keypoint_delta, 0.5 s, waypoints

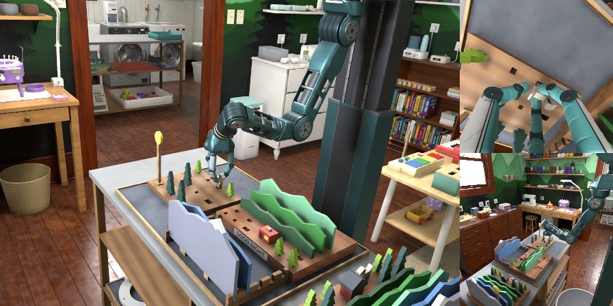R -4 578 1177, 0 100 0, 59 0 -80, 16, tips 0 -22 153, 11 6 154, -12 7 154. Base. Camera 645, 3 39 92, 100 -6 0

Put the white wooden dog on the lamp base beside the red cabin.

R505468419510501488492501512i483490490m516490490 B500500500
